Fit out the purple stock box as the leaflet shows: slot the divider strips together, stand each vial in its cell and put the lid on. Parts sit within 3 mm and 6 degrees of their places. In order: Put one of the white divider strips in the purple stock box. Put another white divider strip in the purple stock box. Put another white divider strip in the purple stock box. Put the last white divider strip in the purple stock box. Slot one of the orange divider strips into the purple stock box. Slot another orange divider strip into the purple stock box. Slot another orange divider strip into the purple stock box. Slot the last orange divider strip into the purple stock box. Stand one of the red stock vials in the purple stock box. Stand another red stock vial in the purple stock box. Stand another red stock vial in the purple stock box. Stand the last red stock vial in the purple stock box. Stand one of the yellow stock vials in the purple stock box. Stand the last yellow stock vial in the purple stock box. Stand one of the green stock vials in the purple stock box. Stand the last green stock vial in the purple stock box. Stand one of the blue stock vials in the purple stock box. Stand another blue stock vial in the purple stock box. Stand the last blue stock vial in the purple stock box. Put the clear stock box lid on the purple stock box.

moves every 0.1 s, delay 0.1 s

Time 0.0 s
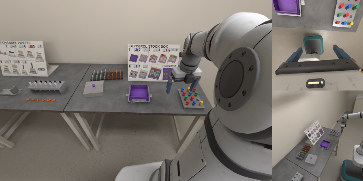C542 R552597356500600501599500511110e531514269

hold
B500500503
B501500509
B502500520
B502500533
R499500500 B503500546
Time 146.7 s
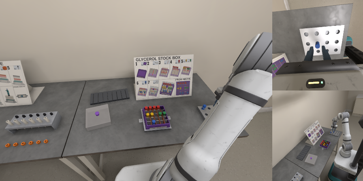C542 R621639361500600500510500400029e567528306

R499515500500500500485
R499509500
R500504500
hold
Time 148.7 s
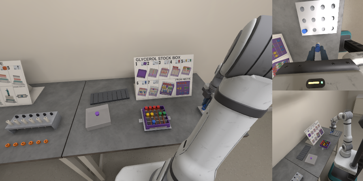C542 R593627355501600500510500400018e548518292

R445500488
R445500489
R446499489
R446499489
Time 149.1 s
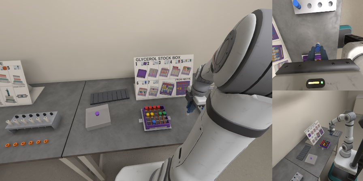C542 R569627350501600500510500400018e537515282

R445500488
R445500489
R449500490
R456501491
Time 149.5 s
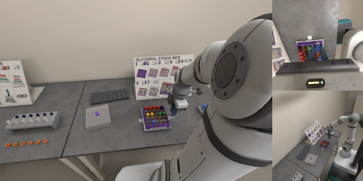C542 R545627345501600500510500400018e531514272

R467504493
R478507496
R489505499
hold
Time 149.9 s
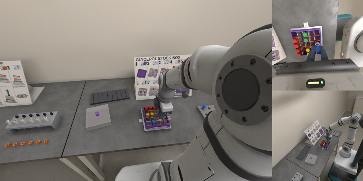C542 R530629342500600500510500400018e531514269

hold
R500500500
R500501500
R500508500
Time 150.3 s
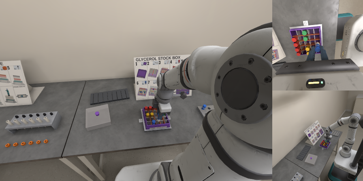C542 R529629342500600500510500400018e531514269

R500517500
R500525501
R500528501
R500524500
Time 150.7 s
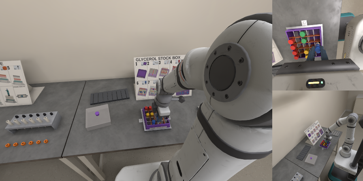C542 R529637342500600500510500400018e531514275

R500517500
R500508499
hold
R500501500
